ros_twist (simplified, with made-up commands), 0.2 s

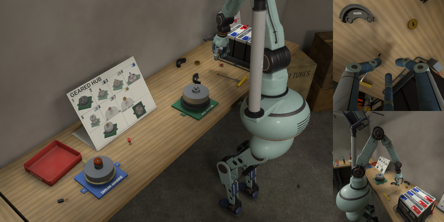R 387 -118 123, 15 -6 -99, 30 -95 11, 38, tips 0 -27 147, 23 14 147, -23 13 147. Base. Camera -687 1299 1133, 57 -53 -63, -69 -73 -1

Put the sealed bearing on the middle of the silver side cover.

twist: {linear: {x: 0.058, y: -0.184, z: -0.083}, angular: {x: 0.08, y: 0.28, z: -0.32}}
gripper: {position: 0.038}
thumb: {thumb_x: 0.000, thumb_y: 0.000, thumb_z: 0.000}
index: {index_x: 0.000, index_y: 0.000, index_z: 0.000}
middle: {middle_x: 0.000, middle_y: 0.000, middle_z: 0.000}
cmd_vel: {linear: {x: 0.000, y: 0.000}, angular: {z: 0.00}}
